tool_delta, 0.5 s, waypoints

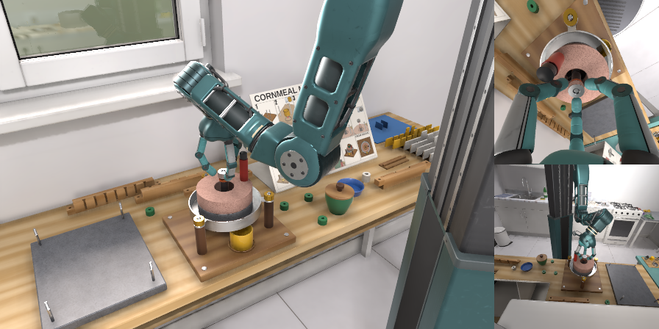R -64 464 787, 0 100 0, -58 0 -82, 33, tips 0 -25 153, 21 12 152, -22 13 153. Base. Camera 633, -1 50 87, 100 2 0

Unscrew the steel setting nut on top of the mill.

R500500500500500501477t500506500i494496500m505497500 B500500500
